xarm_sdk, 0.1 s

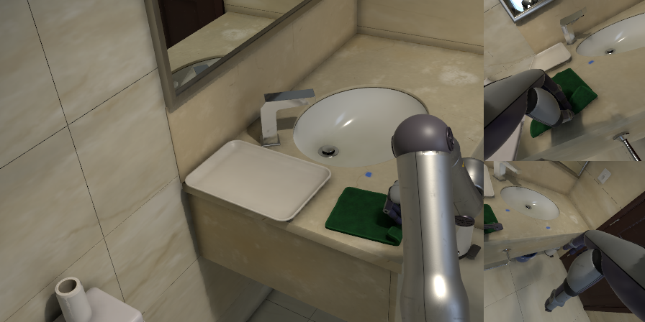R 507 -184 1066, 0 0 -100, 100 5 0, 106, tips 16 -12 136, 28 115 137, 6 116 138, -18 116 134. L 580 135 827, 24 -1 -97, -53 -84 -12, 0, tips 18 -37 137, 22 -50 132, 6 -51 131, -12 -56 131. Camera -530 435 1814, 81 6 -58, 0 -99 -10
right.set_servo_cartesian([506.8, -184.3, 1066.3, 180.0, -0.2, 92.7])
right.set_gripper_position(850)
right.move_thumb(16.4, -12.2, 135.7)
right.move_index(28.4, 114.7, 137.3)
right.move_middle(5.5, 115.8, 137.9)
right.move_ring(-17.6, 115.8, 133.9)
left.set_servo_cartesian([579.5, 134.5, 827.3, -173.0, -11.7, -33.5])
left.set_gripper_position(0)
left.move_thumb(18.3, -37.1, 137.5)
left.move_index(22.4, -49.9, 132.1)
left.move_middle(5.5, -50.6, 130.7)
left.move_ring(-12.3, -55.9, 131.3)

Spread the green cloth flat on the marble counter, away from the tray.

left.set_servo_cartesian([579.7, 134.6, 827.4, -173.0, -11.7, -33.5])
left.set_gripper_position(52)
left.move_thumb(16.3, -37.1, 136.5)
left.move_index(23.4, -65.9, 138.1)
left.move_middle(5.5, -67.6, 138.7)
left.move_ring(-13.2, -66.9, 133.3)
